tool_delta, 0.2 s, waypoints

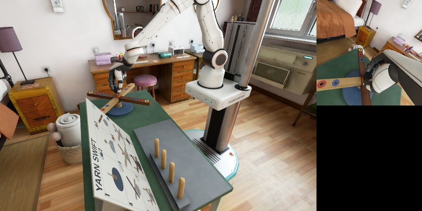R -263 425 883, -13 98 -12, -68 0 74, 28, tips 21 42 176, 34 92 177, 8 92 177, -14 61 79, -31 59 72. Base. Camera 577, 0 53 85, 100 0 0

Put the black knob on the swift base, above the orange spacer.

R500499506500500500485t501515496i499492498m500492497r500500500l501500500 B500500500
